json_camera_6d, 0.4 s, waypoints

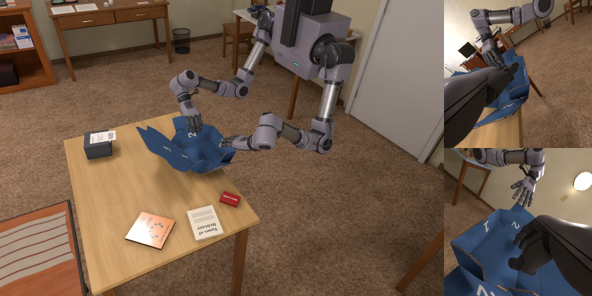R -123 -93 1424, 7 88 47, 49 38 -78, 28, tips 15 25 124, 22 68 125, 5 68 125, -13 68 122, -33 69 110. L 91 31 1274, -5 68 73, 65 58 -49, 29, tips 56 -104 74, 30 -143 97, 5 -154 102, -20 -145 97, -44 -122 85. Base. Camera 1702, 2 -77 -64
{"right": {"position": [-0.123, -0.093, 1.424], "rotation": [0.867, -0.292, 0.405, 0.494, 0.381, -0.782], "gripper": 0.028, "thumb": [0.015, 0.025, 0.124], "index": [0.022, 0.068, 0.125], "middle": [0.005, 0.068, 0.125], "ring": [-0.013, 0.068, 0.122], "little": [-0.033, 0.069, 0.110]}, "left": {"position": [0.091, 0.031, 1.274], "rotation": [0.758, -0.451, 0.472, 0.651, 0.578, -0.492], "gripper": 0.029, "thumb": [0.056, -0.104, 0.074], "index": [0.030, -0.143, 0.097], "middle": [0.005, -0.154, 0.102], "ring": [-0.020, -0.145, 0.097], "little": [-0.044, -0.122, 0.085]}, "base": [0.000, 0.000, 0.000]}

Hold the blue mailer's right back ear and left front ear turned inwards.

{"right": {"position": [-0.206, -0.126, 1.435], "rotation": [0.796, -0.235, 0.558, 0.599, 0.175, -0.781], "gripper": 0.028, "thumb": [0.015, 0.025, 0.124], "index": [0.023, 0.068, 0.125], "middle": [0.005, 0.069, 0.125], "ring": [-0.013, 0.069, 0.122], "little": [-0.033, 0.069, 0.110]}, "left": {"position": [0.053, 0.037, 1.314], "rotation": [0.805, -0.442, 0.397, 0.593, 0.626, -0.507], "gripper": 0.030, "thumb": [0.055, -0.103, 0.074], "index": [0.031, -0.144, 0.096], "middle": [0.005, -0.153, 0.102], "ring": [-0.020, -0.145, 0.097], "little": [-0.044, -0.122, 0.085]}, "base": [0.000, 0.000, 0.000]}
